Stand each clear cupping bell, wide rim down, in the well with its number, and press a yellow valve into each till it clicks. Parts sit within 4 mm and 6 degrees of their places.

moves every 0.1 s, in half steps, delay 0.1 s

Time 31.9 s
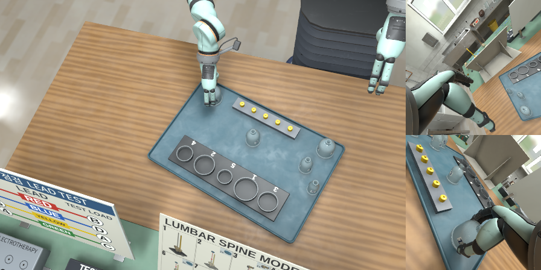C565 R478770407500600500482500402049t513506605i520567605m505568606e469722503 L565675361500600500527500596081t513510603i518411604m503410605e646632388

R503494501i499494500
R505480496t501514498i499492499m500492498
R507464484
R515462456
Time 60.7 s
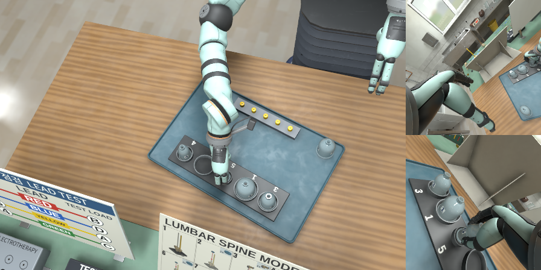C565 R485765342501600500482500402023t513521604i520557605m505557605e485721438 L565675361500600500527500596081t513510603i518411604m503410605e646631388

R503504503
R503506503
R501506502
R501504502t500505499i500497499m500498499
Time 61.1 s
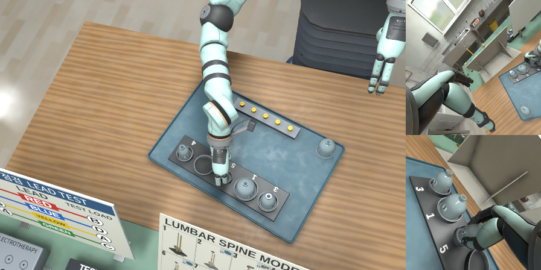C565 R485767342501600500482500402023t513521604i520557605m505557605e486721439 L565675361500600500527500596081t513510603i518411604m503410605e646631388

Rt499500500i500499500m500499500
R503500503t500499500i500501500m500501500
Rt500499500i500502500m500502500
Rt500498500i500503500m500503500
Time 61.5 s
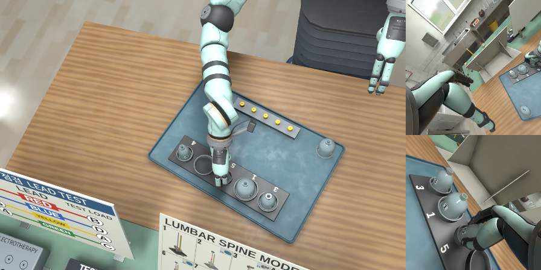C565 R485768342501600500482500402026t513520605i520558605m505558605e486722439 L565675361500600500527500596081t513510603i518411604m503410605e646631388

R501496502t500497500i500503500m500503500
Rt500496500i500504500m500505500
hold
Rm500502500
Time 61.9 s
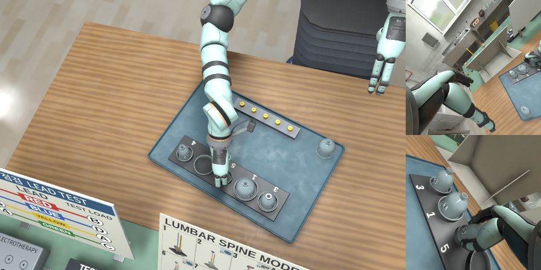C565 R485768342501600500482500402033t513517605i520562605m505562605e486722439 L565675361500600500527500596081t513510603i518411604m503410605e646631388

R503486501t500496500i500504500m500504500
R503468501t500491500i500509500m500509500
R503442503t500489500i500510500m500510500
R503418503
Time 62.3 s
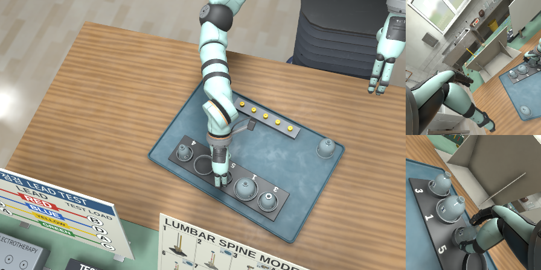C565 R485764342501600500481500402046t513510605i520569605m506569605e485721438 L565675361500600500527500596081t513510603i518411604m503410605e646631388

R519416505e484472493
R546432514
R573454521i500501500
R591478522
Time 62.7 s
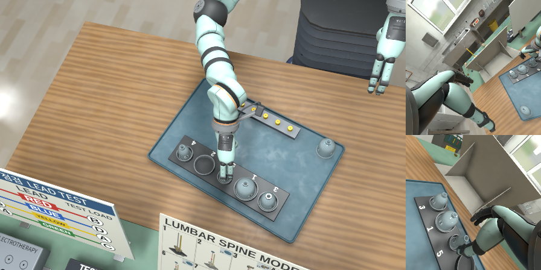C565 R492748344500600500481500402057t513504605i520574605m506574605e482717438 L565675361500600500527500596081t513510603i518411604m503410605e646631388

R598494524
R598498526
R598498526
R599498528
